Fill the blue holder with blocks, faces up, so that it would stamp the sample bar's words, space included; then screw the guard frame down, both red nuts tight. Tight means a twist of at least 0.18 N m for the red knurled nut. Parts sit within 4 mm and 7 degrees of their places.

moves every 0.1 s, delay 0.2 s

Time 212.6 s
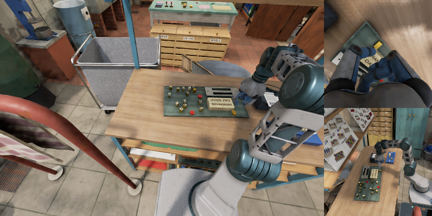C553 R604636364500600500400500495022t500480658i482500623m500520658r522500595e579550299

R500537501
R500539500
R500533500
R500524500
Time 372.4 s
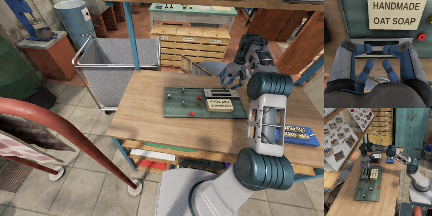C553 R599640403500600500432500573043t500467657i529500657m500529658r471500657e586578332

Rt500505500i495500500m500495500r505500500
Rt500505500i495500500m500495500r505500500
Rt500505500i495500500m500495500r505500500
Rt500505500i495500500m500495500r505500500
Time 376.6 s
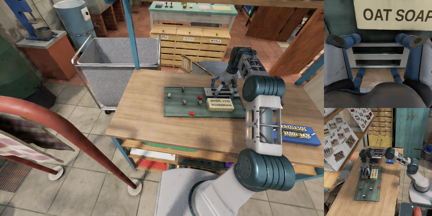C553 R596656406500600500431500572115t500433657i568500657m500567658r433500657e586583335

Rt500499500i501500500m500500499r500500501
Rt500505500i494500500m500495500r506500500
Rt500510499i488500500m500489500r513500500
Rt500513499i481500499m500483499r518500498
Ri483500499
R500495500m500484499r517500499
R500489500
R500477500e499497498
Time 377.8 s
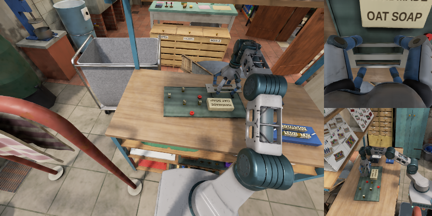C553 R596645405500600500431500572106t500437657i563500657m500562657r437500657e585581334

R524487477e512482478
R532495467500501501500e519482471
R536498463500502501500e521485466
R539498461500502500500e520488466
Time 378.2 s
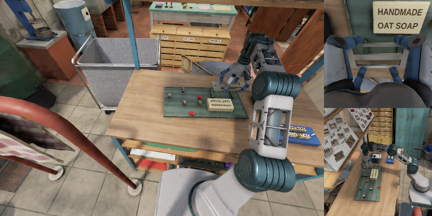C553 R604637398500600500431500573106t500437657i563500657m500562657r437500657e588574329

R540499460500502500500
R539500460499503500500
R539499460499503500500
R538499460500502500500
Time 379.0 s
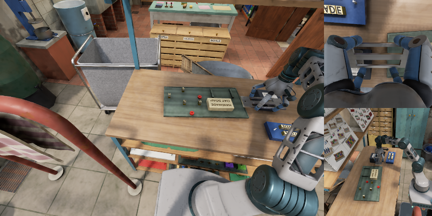C553 R637637364500600501436499577106t500437657i563500657m500562657r437500657e603565301

R539499460e516503476
R539499461500502500500e516503477
R538500462500502500500
R533501466500502500500
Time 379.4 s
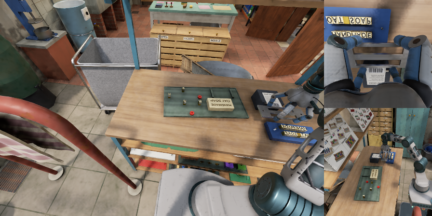C553 R654637347500600500439500579106t500437657i563500657m500562657r437500657e610564291

R528504471
R521511478
R512519488500501499500
R505521495
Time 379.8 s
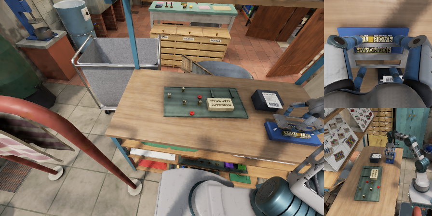C553 R668638333499600501441499581106t500437657i563500657m500562657r437500657e616565284

R501517499
R499510500
hold
R500499500
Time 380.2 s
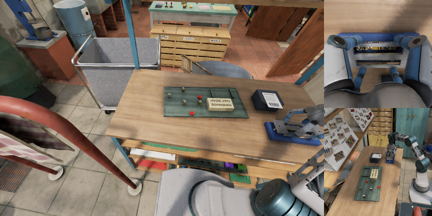C553 R670647331500600500441500581106t500437657i563500657m500562657r437500657e618567282

hold
hold
R500501500
R500503500
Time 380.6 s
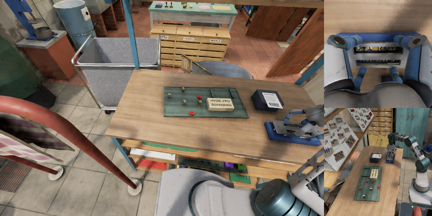C553 R670647331500600500441500581106t500437657i563500657m500562657r437500657e618567282

R500505500
R499505500
R499505499
R500505500
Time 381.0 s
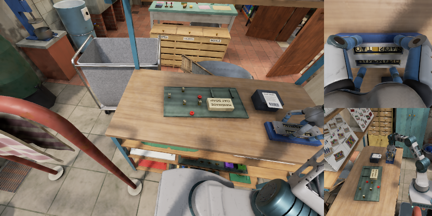C553 R670649331500600500441500581106t500437657i563500657m500562657r437500657e618567283

R500505500
R500504500
R500504500
R500505500
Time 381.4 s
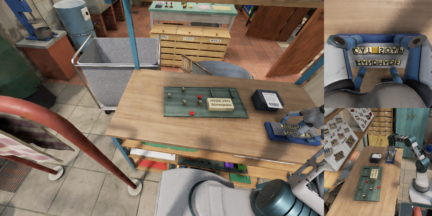C553 R670652331500600500441500581106t500437657i563500657m500562657r437500657e618568283

hold
hold
hold
R500500500t500509500i486499500m500487500r514499500
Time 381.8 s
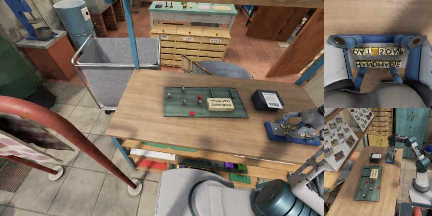C553 R670653331500600500441500581107t500437657i563500657m500563658r437500658e619569283

Rt500504500i494500500m500494500r506500500
Rt500499500i501500500m500501500r499500500
Rt500497500i503500500m500503500r497500500
R499500500500500500500t500496500i505500500m500504500r496500500
Rt500493500i508500500m500508500r493500500
Ri506500500
Rt500497500i502500500m500504500
Rm500501500r499500500
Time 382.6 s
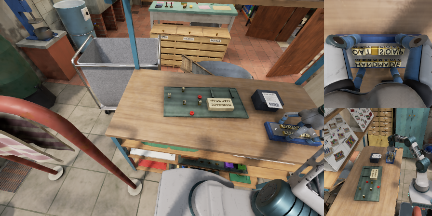C553 R670653331500600500441500581117t500432657i569500658m500568658r432500658e619569283

R500495499
R500489499
R500483500
R500480501
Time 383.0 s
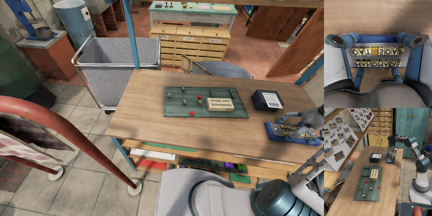C553 R670653331500600500441500581124t500429657i571500657m500571658r429500658e619568283

R500480501
R500483500
R500489500
hold
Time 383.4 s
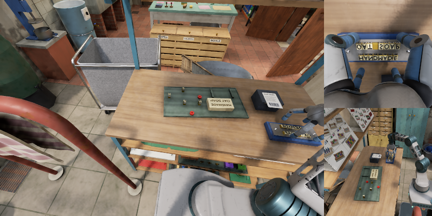C553 R670645331500600501441500581124t500429657i571500657m500571658r429500658e617566282

hold
hold
R491500505500499500500t500510500i491500500m500491500r509500500e497501500
R480499512500497500500t500512500i488500500m500488500r511500500e492498502
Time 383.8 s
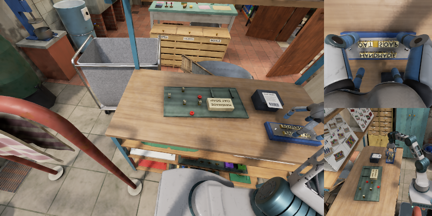C553 R670642331500600500441500581124t500429657i571500657m500571658r429500658e617566282

R466498520500493500500t500512500i488500500m500489500r511500500e485494505
R455498527500490500500t500512500i488500500m500488500r511500500e480491508
R448498531499488500500t500512500i488500500m500488500r512500500e477492511
R446498532500486500500t500512500i488500500m500488500r512500500e478493512
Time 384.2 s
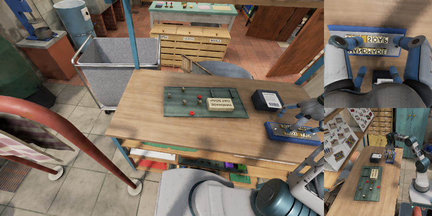C553 R659642337500600500436500577100t500442657i559500658m500560658r440500658e613564283

R445498532500485501500t500512500i488500500m500488500r512500500e479494512
R446498532500484501500t500512500i488500500m500488500r512500500e481497514
R446498533500482500500t500512500i488500500m500487500r513500500
R446498533500481500500t500512500i487500500m500487500r513500500
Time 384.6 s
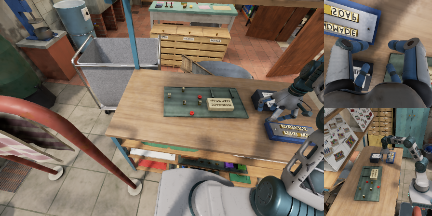C553 R636641351500600500421500562069t500458657i545500658m500546658r454500658e604561288

R445498532500481501500t500510500i487500500m500487500r513500500
R446498532500481501500t500505500i494500500m500494500r506500500
R446497533500481500500t500503500i495500500m500494500r506500500
R446498533500482500500t500507497i490500496m500490496r510500496
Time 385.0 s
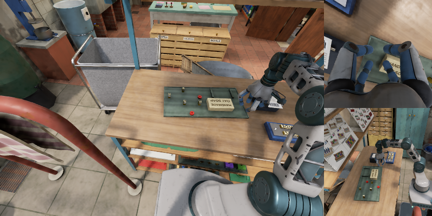C553 R613640365500600500407500537040t500472658i530500658m500530658r469500658e595561296

R446498532500482500500t500501499i498500499m500498499r502500499e479508526
R446498532500482500500t500499500r500500501e478510528
R446498532500484501500t500497502i503500502m500503502r498500502e478509530
R446499532501485501500m500501501r499500501e477509530
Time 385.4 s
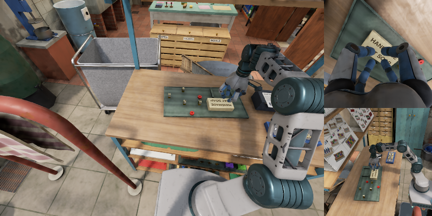C553 R590639379500600500401500511030t500476656i524500656m500524656r475500656e586562307

R451500530501487500500e476511528
R456502526500489500500e477512527
R468511520500492500500
R479520513501495500500
